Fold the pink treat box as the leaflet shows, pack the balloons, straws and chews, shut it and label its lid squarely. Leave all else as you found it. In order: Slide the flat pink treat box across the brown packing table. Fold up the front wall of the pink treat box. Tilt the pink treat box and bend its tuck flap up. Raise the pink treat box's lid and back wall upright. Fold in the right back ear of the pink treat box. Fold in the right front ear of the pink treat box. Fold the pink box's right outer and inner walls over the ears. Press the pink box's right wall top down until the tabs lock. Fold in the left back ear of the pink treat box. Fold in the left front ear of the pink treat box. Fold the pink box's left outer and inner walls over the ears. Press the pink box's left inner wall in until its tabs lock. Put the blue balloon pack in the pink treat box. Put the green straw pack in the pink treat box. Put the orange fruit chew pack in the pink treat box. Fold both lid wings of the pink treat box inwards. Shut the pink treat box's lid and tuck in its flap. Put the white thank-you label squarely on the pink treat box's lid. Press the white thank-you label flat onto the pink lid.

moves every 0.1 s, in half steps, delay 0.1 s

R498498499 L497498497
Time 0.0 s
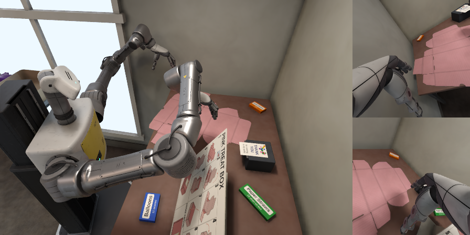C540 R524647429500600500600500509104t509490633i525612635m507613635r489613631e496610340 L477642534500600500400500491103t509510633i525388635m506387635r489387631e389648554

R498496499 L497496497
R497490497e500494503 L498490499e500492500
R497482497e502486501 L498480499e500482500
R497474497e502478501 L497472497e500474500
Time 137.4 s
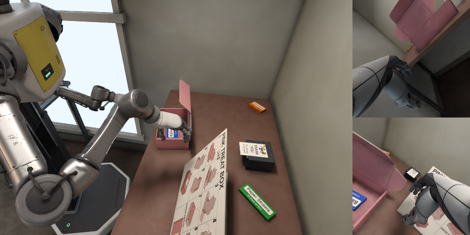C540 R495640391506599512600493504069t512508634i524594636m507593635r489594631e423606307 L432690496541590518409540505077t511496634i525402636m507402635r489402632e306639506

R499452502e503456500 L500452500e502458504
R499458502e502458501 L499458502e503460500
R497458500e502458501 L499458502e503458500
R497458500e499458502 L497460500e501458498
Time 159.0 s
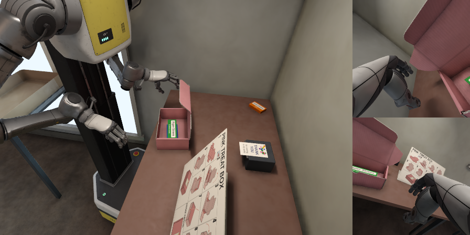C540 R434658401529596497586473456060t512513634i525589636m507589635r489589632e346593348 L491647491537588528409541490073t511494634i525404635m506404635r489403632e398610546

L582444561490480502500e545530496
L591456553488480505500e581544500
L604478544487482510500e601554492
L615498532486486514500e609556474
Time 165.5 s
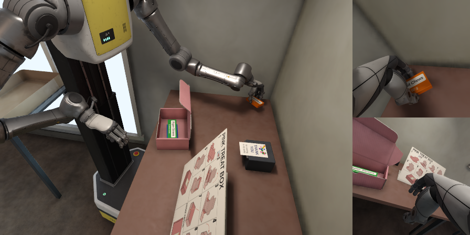C540 R435658401528596497586473456060t512513634i525589636m507589635r489589632e346593348 L609672496511599491413505451047t513483634i525419636m507419636r489419632e495622518

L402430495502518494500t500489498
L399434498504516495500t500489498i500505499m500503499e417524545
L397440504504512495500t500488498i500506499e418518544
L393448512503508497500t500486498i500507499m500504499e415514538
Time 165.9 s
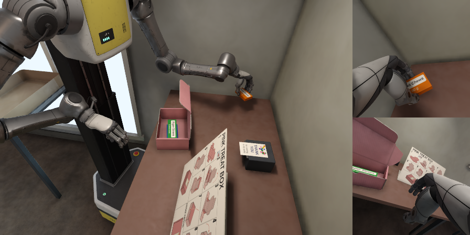C540 R435658401528596497586473456060t512513634i525589636m507589635r489589632e346593348 L589658495515599492408511461047t513483634i525419636m506419635r489419632e477627527

L389462519503502497500t500485498e409514530
L387474525501496498500t500485498e403512525
L388490531500490500500t500485498e395508519
L387502538499486502500t500486498e399498533
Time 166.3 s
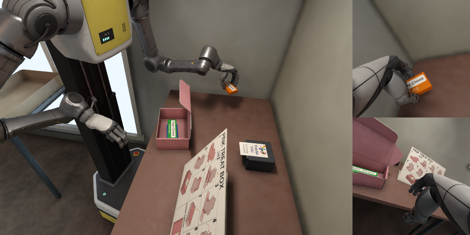C540 R435658401528596497586473456060t512513634i525589636m507589635r489589632e346593348 L566651499517598494409513461047t513482634i525419636m506419635r489419632e457630531

L390512543500482503500t500487498e403490544
L392520547500478503500t500487498e399486533
L392524547500476503500t500487498e401480534
L392524544499478502500t500487498e401472539
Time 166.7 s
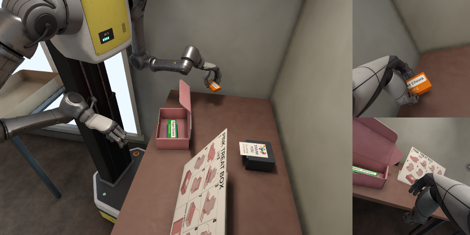C540 R435658401528596497586473456060t512513634i525589636m507589635r489589632e346593348 L544654507517598495415513449047t513482634i525419636m506419635r489419632e436627539

L390520538500482500500t500487498e395466531
L388516531501486498500t500487498e393458530
L385506515504494495500t500487498e390448530
L385498500505504491500t499487498e397438541
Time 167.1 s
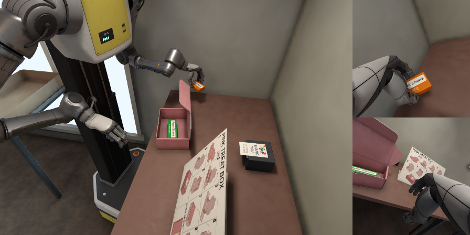C540 R434658401529596497586473456060t512513634i525589636m507589635r489589632e346593348 L521658514519598498422514440047t513482634i525419636m506419635r489419632e414618545

L387488478506516487500t499487498e403432544
L395480461507526485500t499487498e413428541
L406474444509532484500t499487498e430434533
L416474432509536486500t499487498e448446527
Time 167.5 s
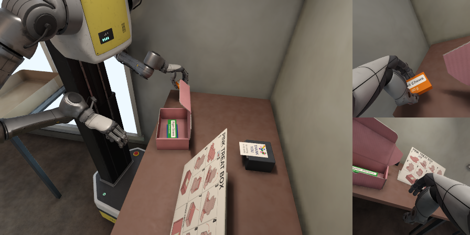C540 R434658401529596497586473456060t512513634i525589636m507589635r489589632e346593348 L499654508528596500417525451047t513482634i525419636m506419635r489419632e395604552

L431482418505536494500t499487498e470470514
L445492407500532503500t499487498e488494492
L469508395496526515500t499487498e507526461
L491520390495522525500t499487498e540558450
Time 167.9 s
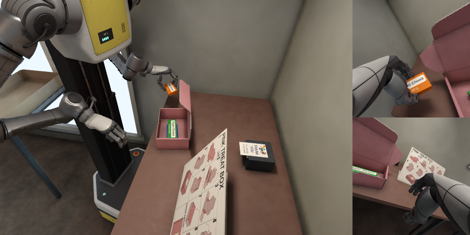C540 R434658401529596497585473456060t512513634i525589636m507589635r489589632e346593348 L485651491531595497408529472047t513482634i525419636m506419635r489419632e391602550

L506528387495522527500t499487498e574578453
L513530388495524525500t499487498e600580462
L518532389496526520500t499487498e616576465
L518534392499528517500t499487498e622566461
